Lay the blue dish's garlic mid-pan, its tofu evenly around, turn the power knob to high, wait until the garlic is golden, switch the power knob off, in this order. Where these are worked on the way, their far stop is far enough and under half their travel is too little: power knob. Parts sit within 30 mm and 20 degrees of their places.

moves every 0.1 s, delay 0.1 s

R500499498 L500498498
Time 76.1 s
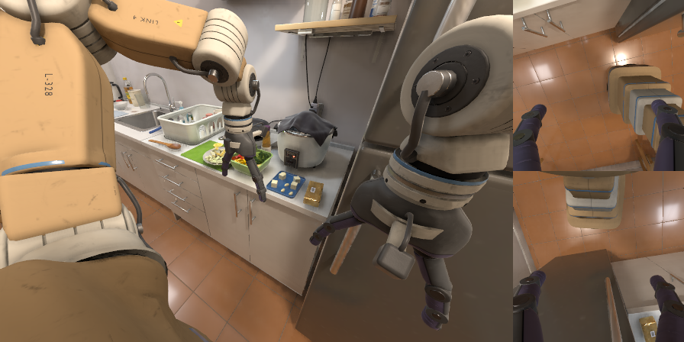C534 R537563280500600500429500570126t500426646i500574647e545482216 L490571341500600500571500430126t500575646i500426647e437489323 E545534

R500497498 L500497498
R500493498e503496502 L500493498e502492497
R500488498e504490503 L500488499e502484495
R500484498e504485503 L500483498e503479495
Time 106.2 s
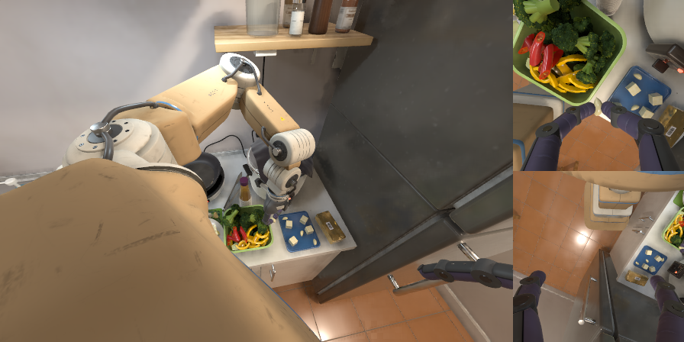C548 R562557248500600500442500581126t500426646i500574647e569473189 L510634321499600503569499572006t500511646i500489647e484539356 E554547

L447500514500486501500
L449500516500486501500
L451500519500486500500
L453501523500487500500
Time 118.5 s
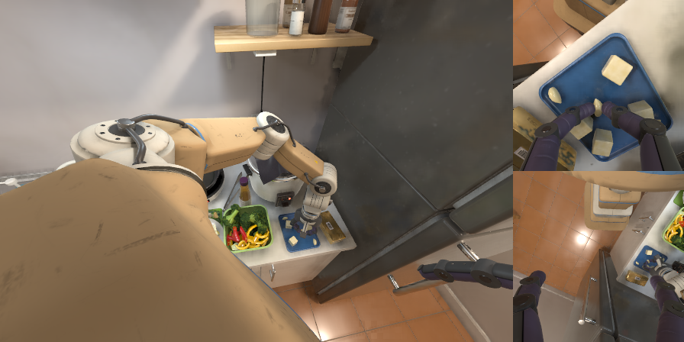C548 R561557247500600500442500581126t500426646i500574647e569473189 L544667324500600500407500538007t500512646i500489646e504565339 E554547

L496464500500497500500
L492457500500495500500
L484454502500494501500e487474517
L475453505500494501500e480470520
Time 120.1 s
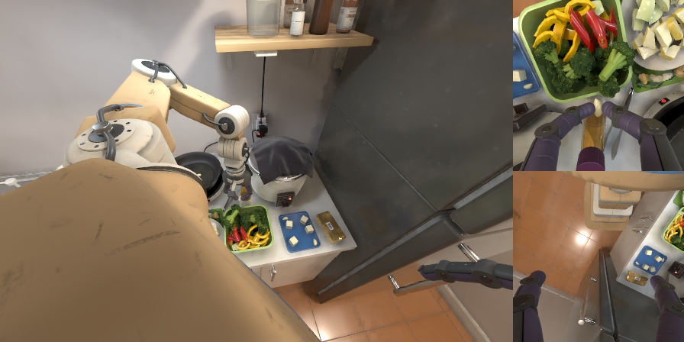C548 R562558247500600500442500581126t500426646i500574647e570473189 L480635343500600499400500506007t500512646i500489646e438541356 E554547

L454502528501494501500
L455503529500494500500
L456503532501494500500
L457503534501494501500e480502483
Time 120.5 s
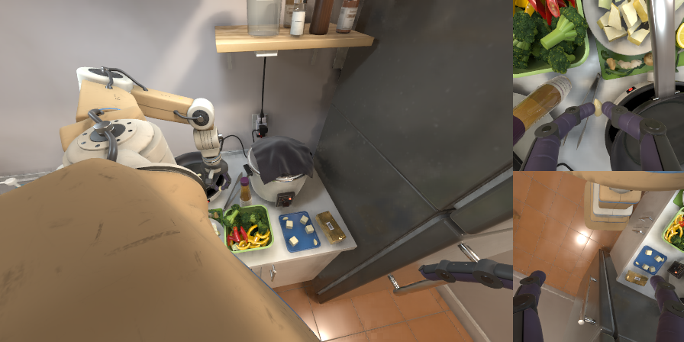C548 R562558247500600500442500581126t500426646i500574647e570473189 L461637356501600499400501497007t500512646i500489646e417542345 E554547

L459503536501494501500e487504488
L461504537501494500500e494501495
L461504538501494500500e500499500
L461504538501495501500e506501505
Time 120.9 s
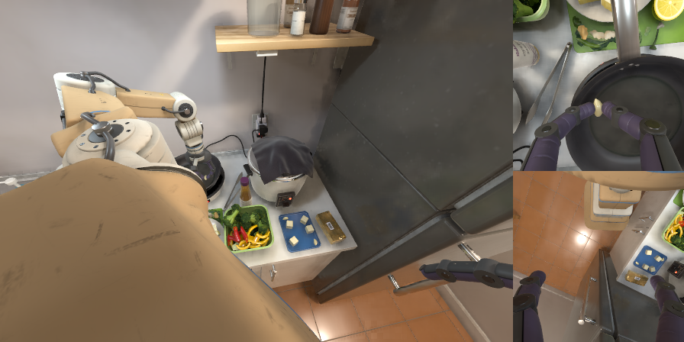C548 R562557247500600500442500581126t500426646i500574647e570473189 L443639372501600499401500488007t500512646i500489646e410542340 E554547

L462505538501495501500e513500512
L463508536501494501500e519500516
L472516527501494501500
L482525519501494501500
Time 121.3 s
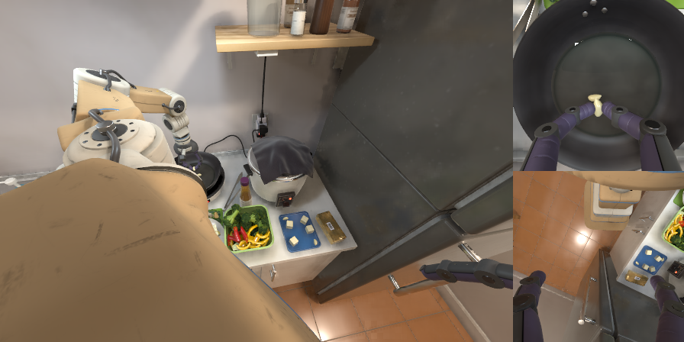C548 R562557247500600500442500581126t500426646i500574647e570473189 L426643388500600499402500479006t500512646i500489646e415542344 E554547

L491527510502496501500
L498523502502498500500
L501516497501499500500
L501509497
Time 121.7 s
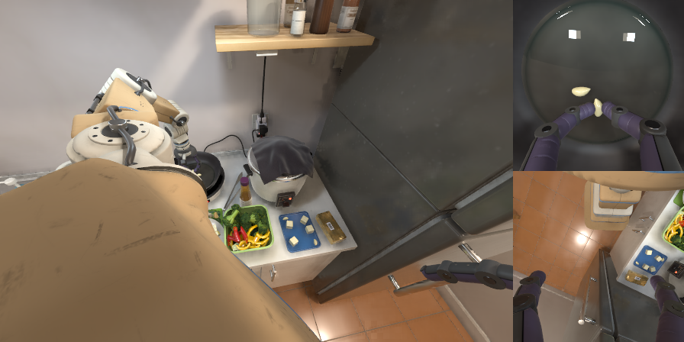C548 R562557247500600500442500581126t500426646i500574647e570473188 L422654392500600500403500474006t500512646i500489646e424545349 E554547

L501504497
hold
hold
hold
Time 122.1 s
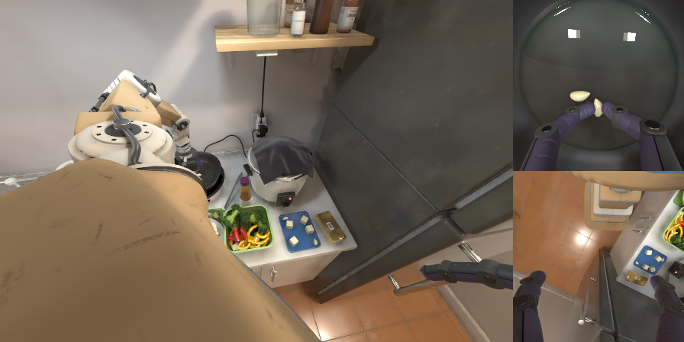C548 R562557247500600500442500581126t500426646i500574647e570473188 L423656392500600500403500474006t500512646i500489646e426546350 E554547

hold
hold
L501498498
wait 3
L500497498t500497499i500503499
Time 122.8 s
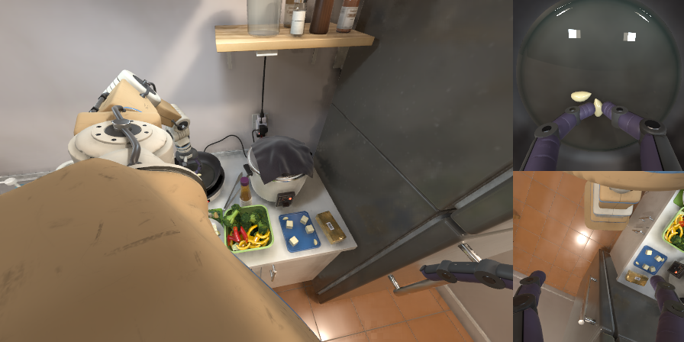C548 R562557247500600500442500581126t500426646i500574647e570473188 L423656392500600500403500474006t500512646i500489646e426546350 E554547

Lt500499500i500501500
L500496498t500502500i500498500
Lt500504500i500497500
hold
